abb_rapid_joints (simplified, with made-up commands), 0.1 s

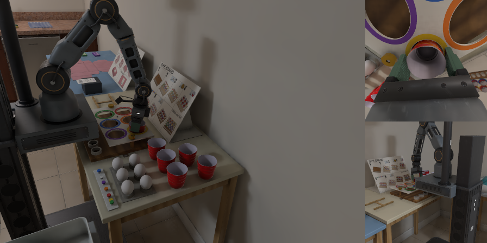R joints 11 33 130 7 27 12, 362 -47 86, -15 9 -98, 50 87 0, 73. Torso joints 595. Base. Camera 17 -1050 705, 44 75 -49, 88 -48 6
MoveAbsJ [11.0,32.9,129.6,7.4,27.1,12.0], v10, fine, tool0;
g_MoveTo 73.1;
Set_torso [594.5];
Set_base [0.0,0.0,0.0];

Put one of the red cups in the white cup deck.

MoveAbsJ [11.0,33.2,129.5,7.4,26.8,12.0], v20, fine, tool0;
g_MoveTo 91.1;
Set_base [-0.1,0.0,0.0];
